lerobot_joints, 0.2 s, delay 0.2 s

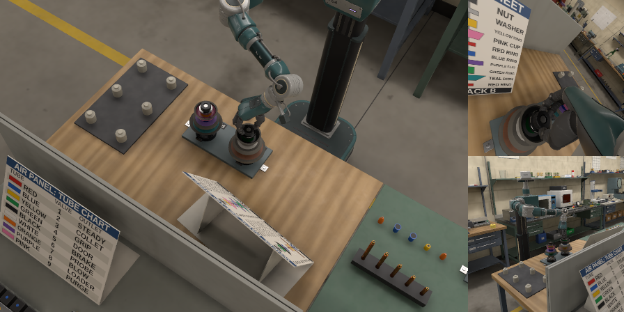R joints 86 15 -96 83 53 -102 118, 612 -28 1029, 1 -1 -100, 62 -79 1, 22, tips 9 28 123, 25 66 125, 5 63 125, -10 43 56, -22 42 51. Torso joints 793. Base. Camera 1510 445 2506, -45 -26 -85, -55 83 4
{"j1.pos": 85.5, "j2.pos": 15.4, "j3.pos": -95.6, "j4.pos": 82.6, "j5.pos": 53.4, "j6.pos": -101.6, "j7.pos": 118.1, "grip.pos": 23, "thumb_x.pos": 9.3, "thumb_y.pos": 27.7, "thumb_z.pos": 123.3, "index_x.pos": 25.1, "index_y.pos": 66.0, "index_z.pos": 125.2, "middle_x.pos": 5.2, "middle_y.pos": 63.5, "middle_z.pos": 124.5, "ring_x.pos": -10.0, "ring_y.pos": 43.0, "ring_z.pos": 55.7, "little_x.pos": -21.7, "little_y.pos": 41.7, "little_z.pos": 50.7, "t1.pos": 792.9, "forward.pos": 0.0, "left.pos": 0.0, "turn_left.pos": 0.0}

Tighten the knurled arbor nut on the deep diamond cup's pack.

{"j1.pos": 85.1, "j2.pos": 14.0, "j3.pos": -95.1, "j4.pos": 80.4, "j5.pos": 54.0, "j6.pos": -103.3, "j7.pos": 120.4, "grip.pos": 7, "thumb_x.pos": 29.2, "thumb_y.pos": 63.7, "thumb_z.pos": 107.2, "index_x.pos": 20.1, "index_y.pos": 44.5, "index_z.pos": 117.0, "middle_x.pos": 4.8, "middle_y.pos": 47.4, "middle_z.pos": 117.6, "ring_x.pos": -10.1, "ring_y.pos": 43.3, "ring_z.pos": 55.5, "little_x.pos": -21.3, "little_y.pos": 41.7, "little_z.pos": 50.7, "t1.pos": 793.0, "forward.pos": 0.0, "left.pos": 0.0, "turn_left.pos": 0.0}
